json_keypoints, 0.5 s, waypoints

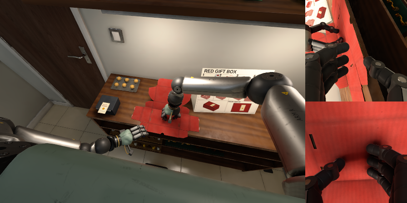R 492 -32 21, 4 0 -100, 0 100 0, 36, tips 0 -28 145, 23 25 146, 0 26 146, -23 25 146. L 347 117 34, 57 -70 -42, -26 33 -91, 24, tips 0 21 144, 23 -20 147, 0 -20 147, -23 -20 147. Base. Head 11 55. Camera 122 16 707, 56 11 -82, 19 -98 0
{"right": {"points": [487.7, -32.3, 140.4, 492.0, -59.7, 20.4, 491.9, -4.1, 20.6], "thumb": [0.0, -27.7, 144.6], "index": [23.0, 25.0, 145.7], "middle": [0.0, 25.6, 146.4], "ring": [-23.0, 25.4, 146.5]}, "left": {"points": [278.8, 201.1, 84.7, 341.6, 123.8, 14.3, 353.1, 109.5, 53.8], "thumb": [0.0, 21.3, 144.5], "index": [23.0, -20.0, 146.6], "middle": [0.0, -20.0, 146.6], "ring": [-23.0, -20.0, 146.6]}, "base": [0.0, 0.0, 0.000], "head": [0.191, 0.959]}

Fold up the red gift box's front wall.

{"right": {"points": [487.5, -32.2, 130.4, 491.7, -54.7, 10.6, 491.6, -11.3, 10.3], "thumb": [0.0, -17.7, 142.0], "index": [23.0, 21.1, 145.4], "middle": [0.0, 20.2, 145.0], "ring": [-23.0, 19.8, 145.5]}, "left": {"points": [310.1, 149.4, 62.9, 374.2, 73.2, -7.5, 385.8, 59.0, 32.1], "thumb": [0.0, 21.4, 144.4], "index": [23.0, -19.6, 146.7], "middle": [0.0, -19.6, 146.7], "ring": [-23.0, -19.6, 146.7]}, "base": [-0.1, 0.0, 0.000], "head": [0.189, 0.957]}
